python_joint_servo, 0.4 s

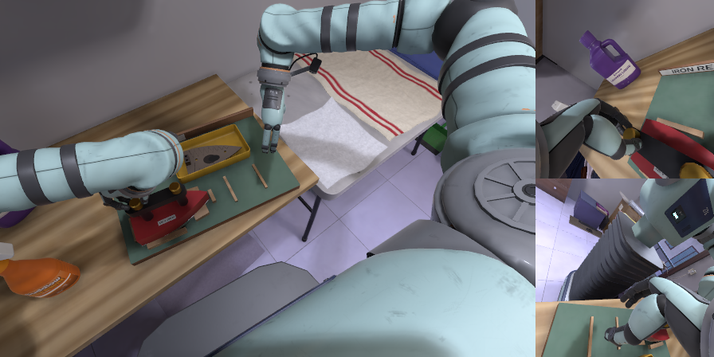R joints 74 67 -79 96 156 -98 -75, 396 -236 179, 0 0 -100, -78 63 0, 44, tips 12 11 105, 18 68 105, 4 68 105. L joints 80 28 -86 105 120 -146 -146, 411 78 137, 0 0 -100, -47 -89 0, 19, tips 17 -23 105, 18 -55 105, 3 -55 105. Torso joints 306. Base. Camera 89 -36 620, 43 -27 -86, -49 -87 3
right.servo_j([1.284, 1.177, -1.380, 1.675, 2.725, -1.711, -1.310])
right.gripper.move(0.044)
right.move_thumb(0.012, 0.011, 0.105)
right.move_index(0.018, 0.068, 0.105)
right.move_middle(0.004, 0.068, 0.105)
left.servo_j([1.399, 0.495, -1.499, 1.840, 2.093, -2.552, -2.545])
left.gripper.move(0.019)
left.move_thumb(0.017, -0.023, 0.105)
left.move_index(0.018, -0.055, 0.105)
left.move_middle(0.003, -0.055, 0.105)
torso.move(0.306)
base.move(0.000, 0.000, 0.000)

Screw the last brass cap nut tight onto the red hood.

right.servo_j([1.284, 1.177, -1.380, 1.672, 2.726, -1.713, -1.311])
right.gripper.move(0.045)
right.move_index(0.018, 0.069, 0.106)
left.servo_j([1.397, 0.494, -1.499, 1.840, 2.092, -2.551, -2.545])
left.gripper.move(0.052)
left.move_thumb(0.014, -0.004, 0.105)
left.move_index(0.017, -0.074, 0.106)
left.move_middle(0.003, -0.072, 0.106)
